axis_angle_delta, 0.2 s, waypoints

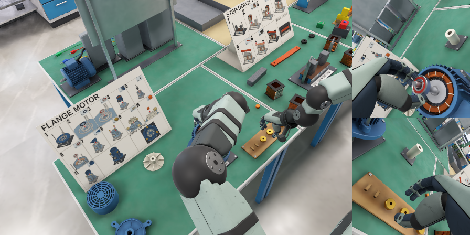R 454 -286 81, 0 0 -100, 99 -13 0, 36, tips 12 15 104, 20 64 105, 5 64 105, -8 34 55. L 567 -73 202, -1 -2 -100, -99 16 0, 27, tips 13 -18 104, 20 -60 105, 5 -55 105, -9 -36 47. Base. Camera 179 297 902, 53 -35 -77, -64 -76 -10

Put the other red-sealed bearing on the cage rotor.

right position: 0.0 0.0 0.0; rotation: 0.55 -0.28 -0.79 0.5; gripper: 3.6; thumb: 0.0 -0.1 0.1; index: 0.0 0.1 0.0; middle: 0.1 0.1 0.0; ring: 0.0 0.0 0.0
left position: 0.1 0.0 -0.7; gripper: 1.2; thumb: 0.1 -0.8 -0.1; index: 0.0 0.5 -0.1; middle: 0.0 0.3 -0.1; ring: 0.0 0.0 0.0
base: 0.0 -0.1 0.0
